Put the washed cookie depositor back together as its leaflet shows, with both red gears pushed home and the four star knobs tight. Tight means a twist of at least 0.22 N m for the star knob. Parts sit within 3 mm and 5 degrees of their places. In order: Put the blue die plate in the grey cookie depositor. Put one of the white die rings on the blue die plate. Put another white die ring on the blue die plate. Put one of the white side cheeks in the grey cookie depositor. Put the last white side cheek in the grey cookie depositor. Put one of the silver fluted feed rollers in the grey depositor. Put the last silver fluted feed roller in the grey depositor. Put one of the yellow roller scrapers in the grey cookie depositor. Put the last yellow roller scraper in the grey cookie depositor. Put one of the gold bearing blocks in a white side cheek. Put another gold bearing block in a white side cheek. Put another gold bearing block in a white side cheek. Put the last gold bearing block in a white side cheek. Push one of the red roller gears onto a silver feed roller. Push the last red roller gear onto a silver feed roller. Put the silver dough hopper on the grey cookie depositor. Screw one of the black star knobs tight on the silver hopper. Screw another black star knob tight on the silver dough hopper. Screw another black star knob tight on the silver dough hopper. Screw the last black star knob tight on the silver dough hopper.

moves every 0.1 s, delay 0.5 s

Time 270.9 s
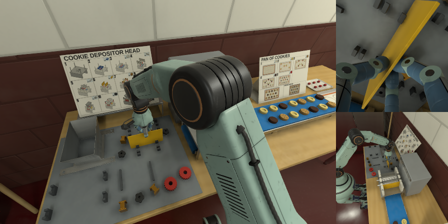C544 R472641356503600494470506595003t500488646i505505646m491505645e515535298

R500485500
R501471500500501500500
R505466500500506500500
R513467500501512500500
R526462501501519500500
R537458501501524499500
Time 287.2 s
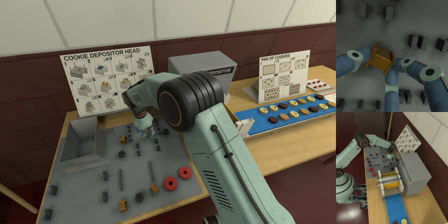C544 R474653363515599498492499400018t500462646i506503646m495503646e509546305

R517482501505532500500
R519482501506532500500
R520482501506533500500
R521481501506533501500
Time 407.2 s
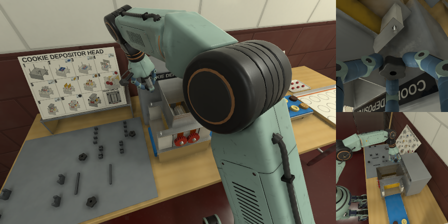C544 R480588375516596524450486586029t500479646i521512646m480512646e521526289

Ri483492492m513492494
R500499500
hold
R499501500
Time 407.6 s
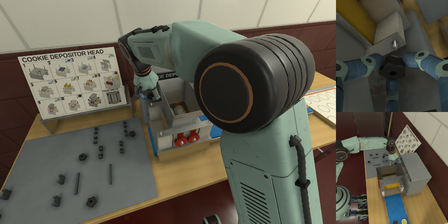C544 R481600376508596527431486571029t500479646i521512646m480512646e524525288

R498505502
R497508503500501500500
R497508502
R498507501
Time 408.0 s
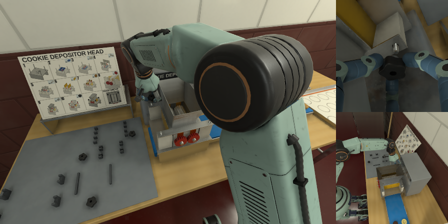C544 R481602377508596527430486570029t500479646i520512646m480512646e524525289

R500505500
R501503500
R500503500
R500504500
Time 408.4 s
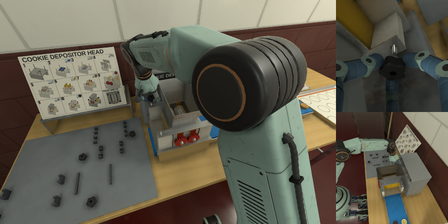C544 R480604377508596527431486571029t500479646i520512646m480512646e523526290

R500504500
hold
R500501500
hold
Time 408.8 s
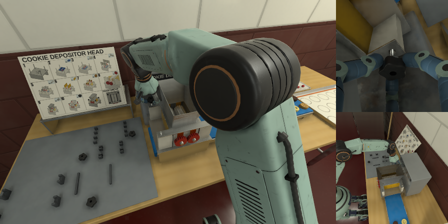C544 R480607377508596527431486571029t500479646i520512646m480512646e522526290

hold
hold
R500501500
R500503501
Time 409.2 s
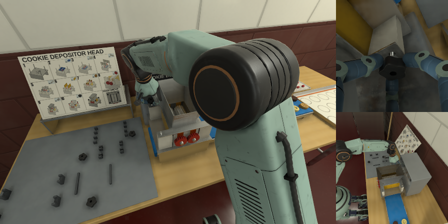C544 R480608377508596527431486571029t500479646i520512646m480512646e522527291

R500503501500504500500
R500503500500508500500
R499502501500515500500
R499502501500521500500
R499502501500523500500
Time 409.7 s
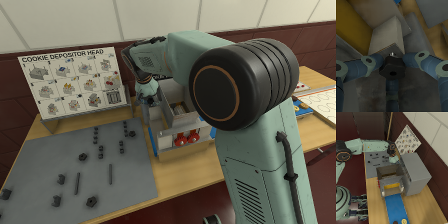C544 R480608377508596527431486571029t500479646i520512646m480512646e522527291

R499502501500522500500
R499502501501513500500
R500502501501505500500
Rt501512495m515493494
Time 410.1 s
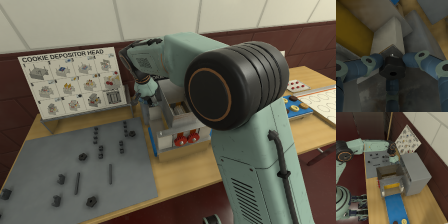C544 R480609377512596525444486581029t500479646i520512646m480512646e521528292

hold
R500503500500498499500t500509496i488493494m511494495
R499504498502488497500t500503499i496498499m504498499
R497507495504479495500t500499500i501500500m499500500
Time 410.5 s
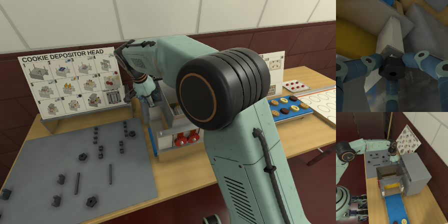C544 R480609377518596522465485592029t500479646i520512646m480512646e518531294

R496510492503483496500t500496500i503501500m498502500
R494511489t500494500i506501500m498502499
R495506488t500482501i515508501m491507499
R498503487t500483501i514508501m492507498
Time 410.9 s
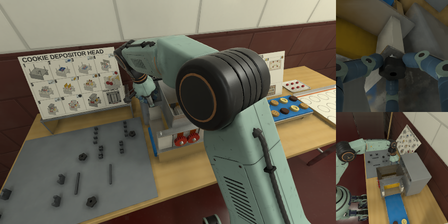C544 R480609377518596523463485592029t500479646i520512646m479512646e518531294

R500502485m495505498
R501501484m499501498
R499500484t500498500m504498498
R496499485i501500500m508495499
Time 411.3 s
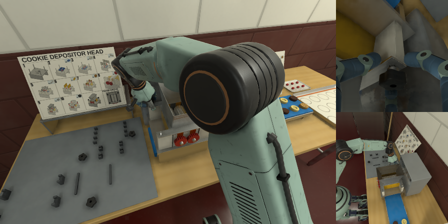C544 R478612374517594530446484582044t500474646i523514646m467517648e519528290

R490499488m512494499
R485500491m515495499
R483500497m517495499
R484500504m517502499
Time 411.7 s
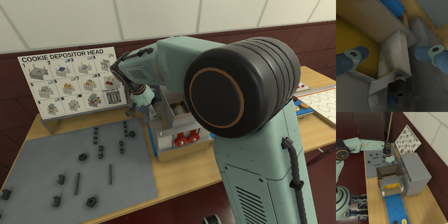C544 R479613368517594530446484582074t500459646i535521647m454527646e520525287

R487501510m515507500
R492502514m508512501
R499503516m500511502
R506503515m494511503
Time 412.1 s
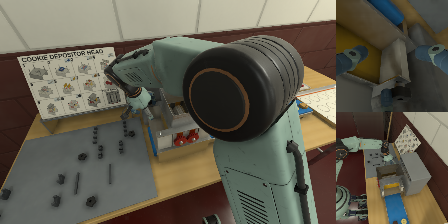C544 R475612365518594529447484583071t500458646i536521647m455515645e520524286

R512502510m490509504
R515502505m488507503
R515501499m487503503
R514500494m487498502
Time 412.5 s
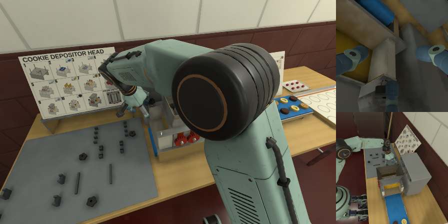C544 R471612368518594530446484583058t500458646i536521647m476517643e517527288

R511500489m490493501
R506499486m495488500
R500499485m500486500
R494499485m507485499
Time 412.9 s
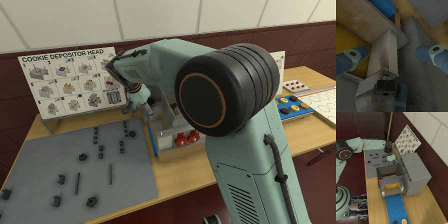C544 R475613372517594530445484582067t500458646i536521647m473533646e518528289

R488500489m512485498
R484500494m516488498
R483500501m518494498
R485501507m516500499
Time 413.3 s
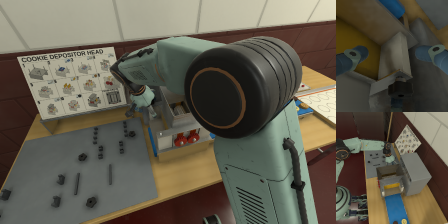C544 R478613368517594530445484582078t500458646i536521647m453533647e520525287

R490502512m512506500
R496503515m507510502
R503504515m500514503
R508505514m492515505
